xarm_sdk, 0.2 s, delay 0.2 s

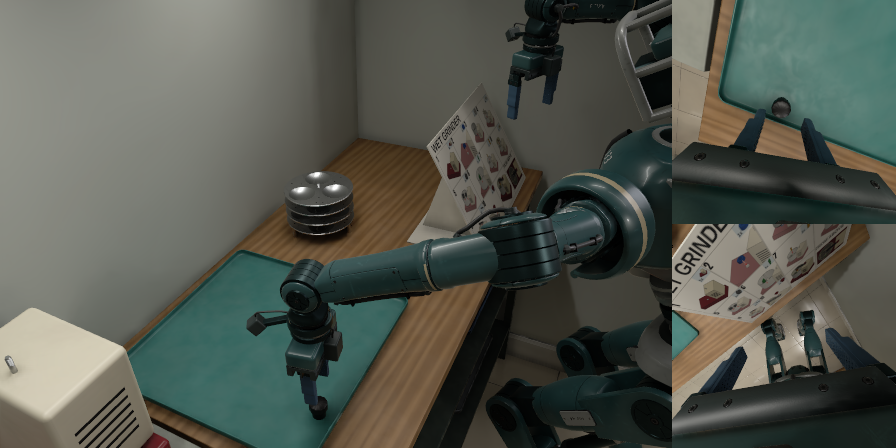R 352 -16 326, 0 0 -100, 0 -100 0, 110. L 212 671 78, 0 -1 -100, 59 -81 1, 50. Base. Camera -335 999 809, 68 -48 -55, -60 -80 -5
right.set_servo_cartesian([352.0, -16.4, 326.2, -179.9, 0.0, 0.0])
right.set_gripper_position(850)
left.set_servo_cartesian([211.9, 671.5, 77.6, 179.6, 0.2, 36.1])
left.set_gripper_position(389)
base.move(0.0, 0.0, 0.0)

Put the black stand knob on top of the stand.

left.set_servo_cartesian([210.6, 674.3, 57.1, 180.3, 0.0, 36.1])
